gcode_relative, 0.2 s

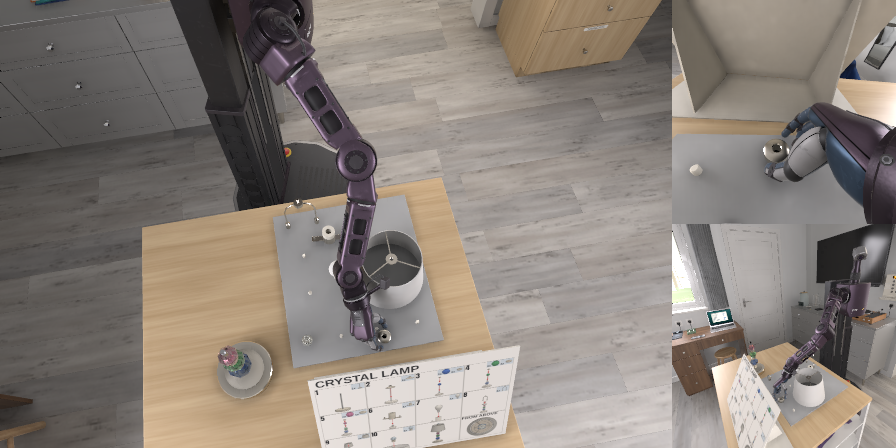R 371 -653 25, 54 -5 -84, -9 -100 -1, 27, tips 12 12 105, 13 67 105, 6 37 62, -9 34 55, -17 33 50. Base. Camera 324 -924 1248, -8 42 -91, 99 12 -3

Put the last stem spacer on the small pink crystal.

G91 G1 X1.7 Y-0.1 Z-2.9 A0.0 B0.0 C0.0 S13.1
M100 (thumb) 0.0 5.6 0.0
M100 (index) 0.0 -6.0 0.1
